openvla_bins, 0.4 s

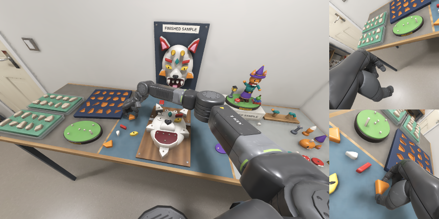R -197 39 703, -2 73 68, -99 -8 6, 18, tips 15 23 124, 15 69 125, 6 44 64, -10 41 58, -22 41 52. L -488 223 228, -1 74 68, 35 64 -69, 24, tips 15 -20 124, 15 -74 125, 6 -44 74, -10 -40 66, -21 -39 59. Base. Camera 550, 2 -74 -68

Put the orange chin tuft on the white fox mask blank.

168 140 76 128 111 113 9 128 129 128 128 128 128 128 128 128 127 129 127 128 128 128 128 128 128 128 128 128 65 128 128 128 128 128 128 128 128 128 128 128 128 128 128 128 128 128 128
